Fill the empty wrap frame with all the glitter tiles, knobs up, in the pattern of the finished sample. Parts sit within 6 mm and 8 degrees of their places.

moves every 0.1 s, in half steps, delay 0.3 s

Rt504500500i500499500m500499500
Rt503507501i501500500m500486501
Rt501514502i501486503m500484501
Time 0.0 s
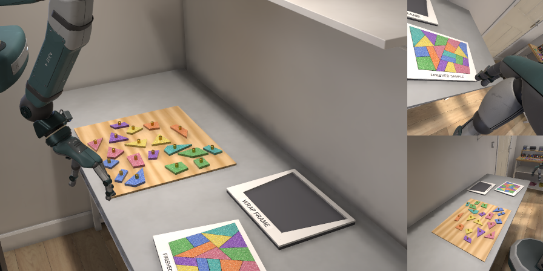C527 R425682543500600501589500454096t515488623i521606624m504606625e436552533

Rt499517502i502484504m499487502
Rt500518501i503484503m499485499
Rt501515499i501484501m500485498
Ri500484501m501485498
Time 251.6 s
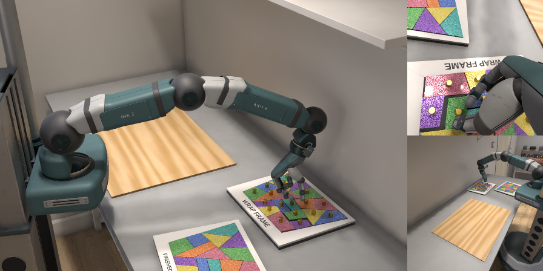C527 R555725588524593471410532531013t518514625i520543618m505540564e486639586

R479484522504496465500
R467490531508494450500
R461498535509492441500
R461504537512490440500
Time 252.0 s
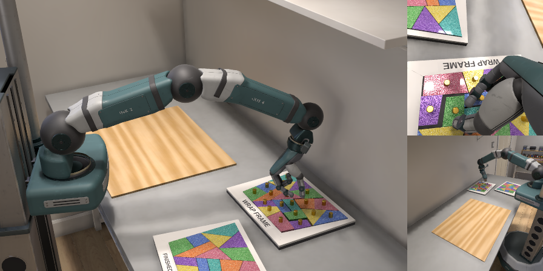C527 R554722589531591472413539530012t518514625i520543618m505540564e484633587

R467506532509492446500
R473504526510494457500
R485502518505496474500
hold
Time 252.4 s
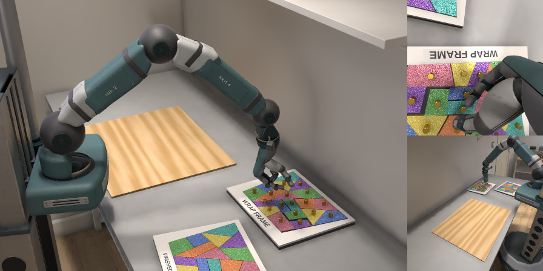C527 R548721597567572481434569529012t518514625i520543618m505540564e469607588

hold
hold
hold
R500502500502504501500
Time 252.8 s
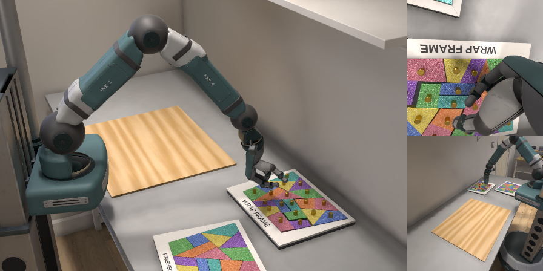C527 R546721600578561485445578531012t518514625i520543618m505540564e464601589

R503504499504512500500
R510504497509528499500
R517506496515546499500
R524508494522566499500
R529510491528580500500
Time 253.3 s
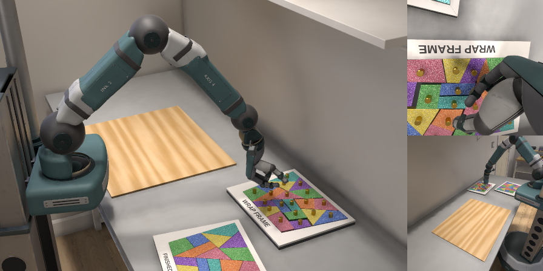C527 R546721600577561483446577534012t518514625i520543618m505540564e464601589

R532510488530586499500
R533508487532588499500
R534508483532590499500
R536508479534592500500
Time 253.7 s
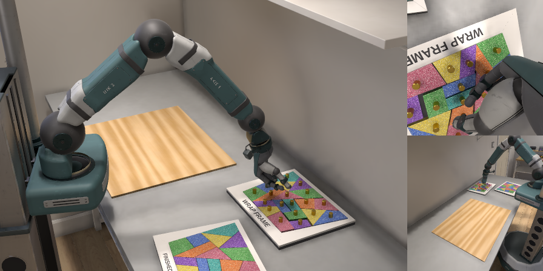C527 R550723597564565460468570564012t518514625i520543618m505540564e467605589

R534508476535590498500
R533510474533588497500
R527514474531578497500
R521520478527564497500
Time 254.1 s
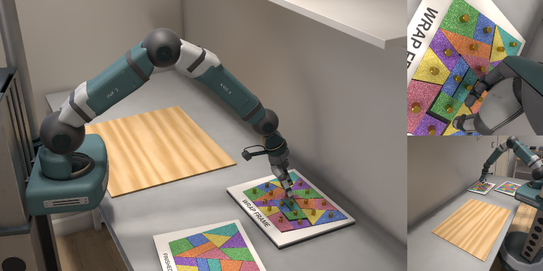C527 R556725593532577445519552583012t518514625i520543618m505540564e472610587

R514520486516540497500
R507518494509520499500
hold
hold
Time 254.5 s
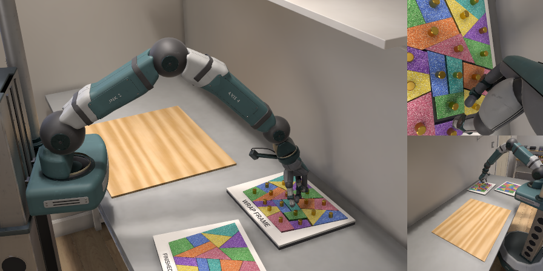C527 R561729588504588453564534569012t518514625i520543618m505540564e476615583

R498500499
R500500500500500500500
R500502500
R500506500
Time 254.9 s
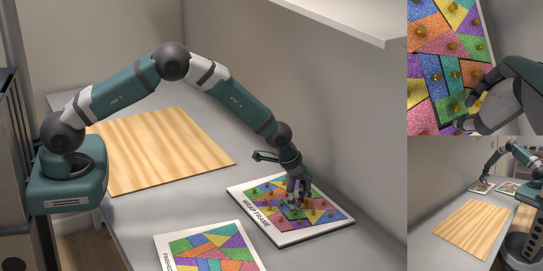C527 R562731588500590457570531564012t518514625i520543618m505540564e477617583

R498512499
R498516499
R500518500
R500514500
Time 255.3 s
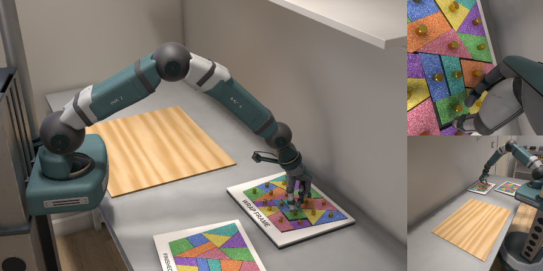C527 R562732588500590457570531564012t518514625i520543618m505540564e477617583

R500510500
hold
R500502500
hold
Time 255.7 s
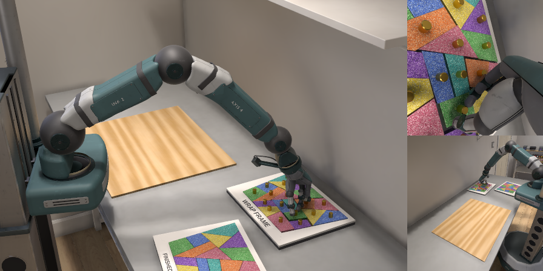C527 R561735588500590457570531564012t518514625i520543618m505540564e478619583

hold
Rt500506500i500498498
hold
Rt501506500
Rt501505500i500498498
Rt501505500i500497498
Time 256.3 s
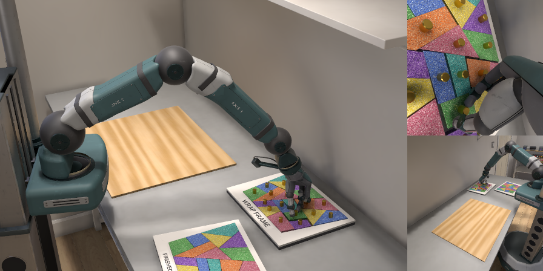C527 R561736588500590457570531564011t518516625i520543617m505540564e478619583

Rt502505500i500496498
Rt502504500i500496497
Ri500496497
hold
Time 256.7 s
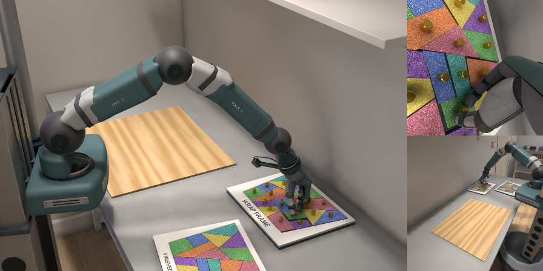C527 R561736587500590457570531564006t519520625i520541616m505540564e478619583

Ri499496497
hold
hold
R500498496502504501500i500500499
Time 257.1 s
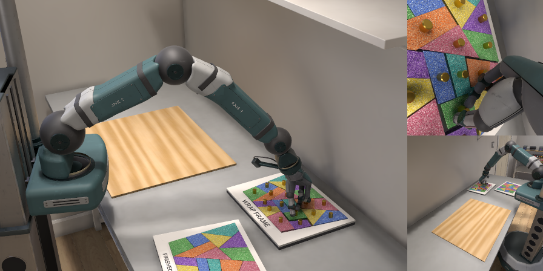C527 R561736588500590457570531564006t520519625i520540615m505540564e478619583

R499496491502506501500
R499496491
R500500496501502503500
R501502498t501503500
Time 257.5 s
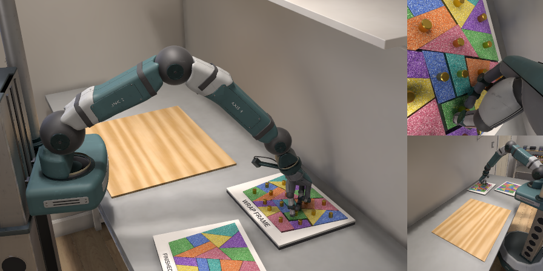C527 R561735587499590457571531563005t520520626i520540614m505540564e478619583

R501502498500502500500
hold
R500500500
hold
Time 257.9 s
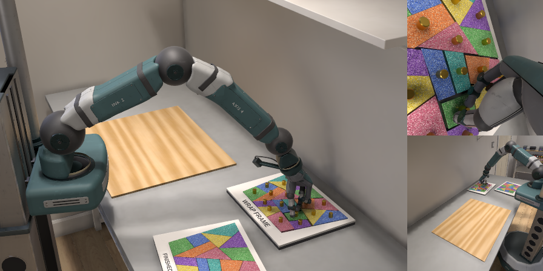C527 R561735586497590457572532562005t521520626i521541614m505540564e478619582

hold
Rt499496500i500501501
hold
Rt499496500
Rt499496500i500501501
Rt499496500
Rt500496500
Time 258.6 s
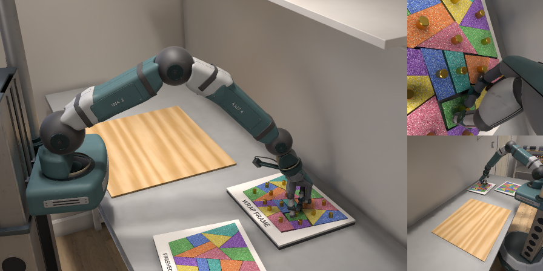C527 R561735586497591458572531562007t520518626i520541614m505540564e478619582

Rt499497500
Ri500499500
hold
Rt499500500
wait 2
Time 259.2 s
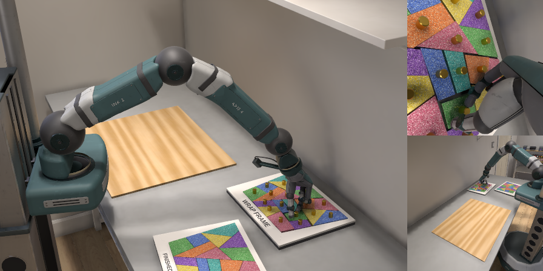C527 R561735586497591458572531562014t519512626i520542615m505540564e478619582

R501500503t500501499i500501501
R503498503
R503490503
R500480504500498500500t500501500i500501501
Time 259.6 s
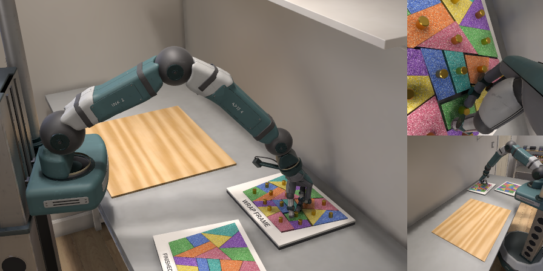C527 R561735586497591458572531562013t518512626i520541615m505540564e478619582

R498476512
R497476526502498501500
R498484546501498503500i500501501
R495494558503496503500
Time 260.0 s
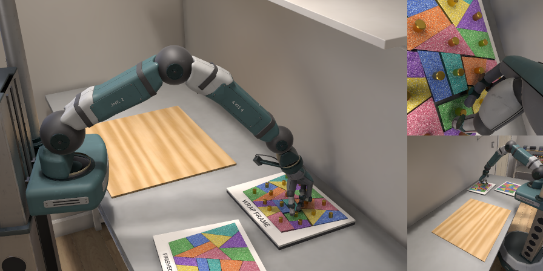C527 R562733587498591458572531562013t519513625i520542616m505540564e478619582

R495502554501496503500
R496502539501498503500
R499504521
hold
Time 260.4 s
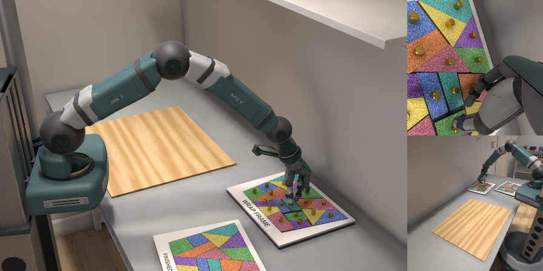C527 R561730595497591459570531564013t519514625i520543618m505540564e477617586

hold
R500502500
hold
hold
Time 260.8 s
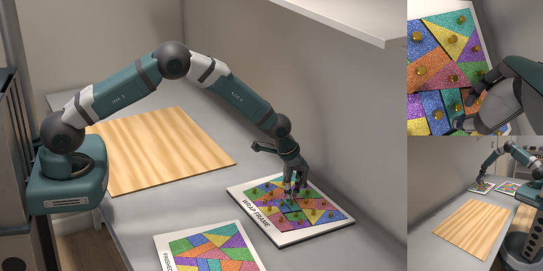C527 R561731600497591459569532565013t519514625i520543618m505540564e477618589

R499504502
R499512502
R500518500
R500518500
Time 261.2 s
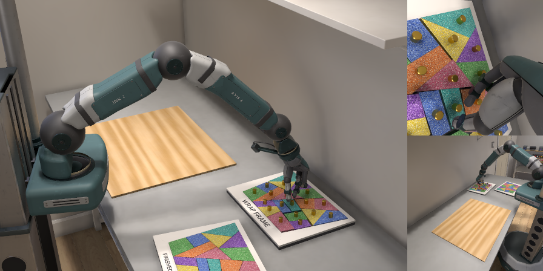C527 R561731600497591459569531565013t519514625i520543618m505540564e477618589

R500514500
R500510500
hold
hold
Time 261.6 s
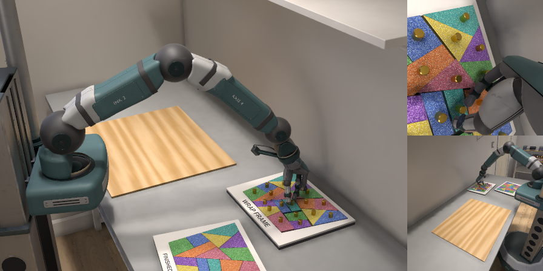C527 R561734601497591459569531565013t519514625i520543618m505540564e478620589

hold
Rt500507500i500498498
hold
Rt500507500i500498498
Rt500507500i500498498
